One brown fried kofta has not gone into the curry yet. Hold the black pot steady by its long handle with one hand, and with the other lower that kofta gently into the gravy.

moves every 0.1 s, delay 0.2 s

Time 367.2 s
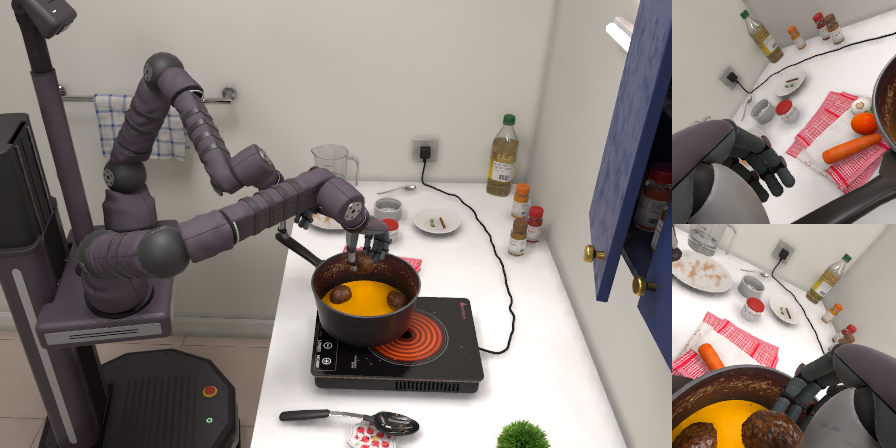C533 R515728560499600500555500583038t515513640i521566641m504565641r488561636l472563621e420677497 L474731594500600501432500427047t515490640i521428641m504428640r488427636l473424621e394642638

L499516501t500497500i500505500m500505500r500505500l500505500
L499510501t500496500i500505500m500505500r500505500l500505500
Lt500495500i500505500m500505500r500505500l500505500
Lt500495500i500505500m500505500r500505500l500505500
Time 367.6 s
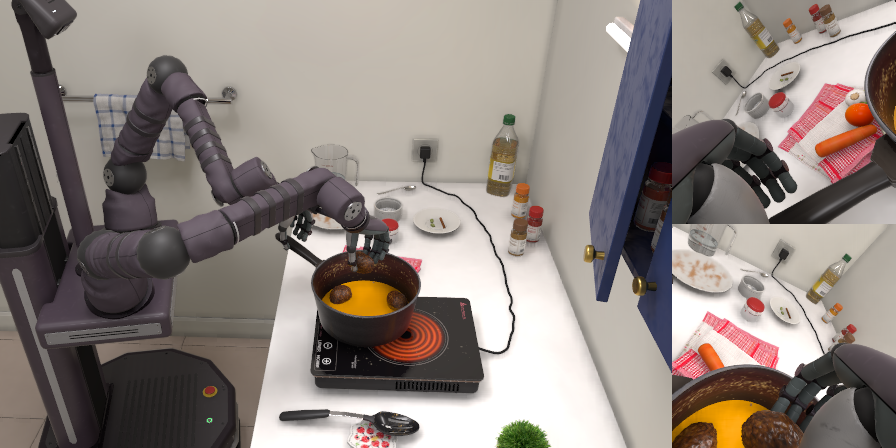C533 R515728560499600500555500583038t514512640i521566640m504565640r488561636l472563621e420677497 L474738594500600500432500426038t515487640i521434641m504435640r488434636l473430621e396643637

Lt500495500i500505500m500505500r500505500l500505500
Lt500495500i500505500m500505500r500505500l500505500
Lt500500499i500505500m500502500r500505500l500505500
Lt500498500i500501500m500501500r500501500l500506500
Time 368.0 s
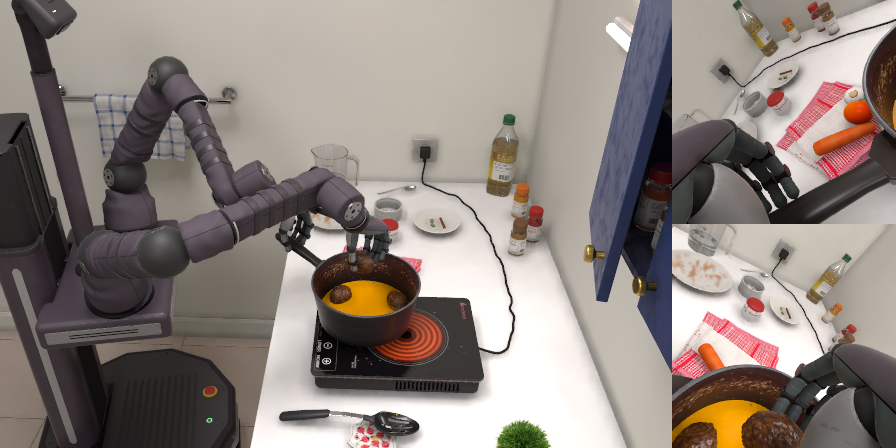C533 R515728560499600500555500583038t514512640i521566640m504565640r488561636l472563621e420677497 L474739594500600500432500427027t515482640i521441641m504441641r488440636l473437621e396643637

Lt500491499i500502499m500502499r500501499l500505500
Lt501484498i500504498m500503499r500502499
Lt501481496i499507497m500504498
R499503499
